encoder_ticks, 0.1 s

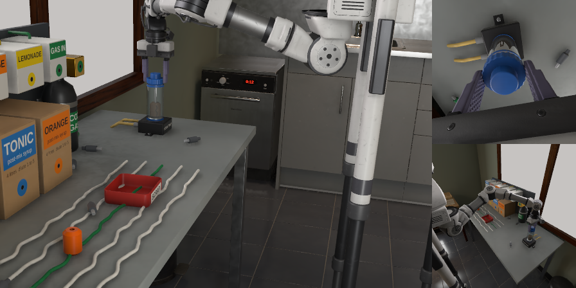R joints -15 111 103 83 67 81 -150, 765 -249 178, -1 0 -100, -100 6 1, 56. Torso joints 630. Base. Camera 269 1542 547, 15 -94 -30, -98 -17 4
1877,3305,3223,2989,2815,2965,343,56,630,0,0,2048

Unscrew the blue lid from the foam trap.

1880,3319,3237,2985,2797,2959,203,48,630,0,0,2048
